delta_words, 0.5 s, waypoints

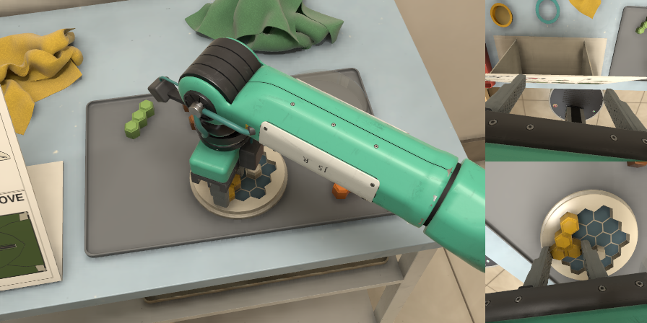R -38 666 406, -1 100 0, 37 1 93, 42. L -431 369 411, 0 100 0, 100 0 1, 110. Camera 701, -2 83 55, 100 3 0

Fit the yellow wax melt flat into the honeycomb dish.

R left 1 down 2 away 1 tipnear 3 tipright 5 close 8 L away 1
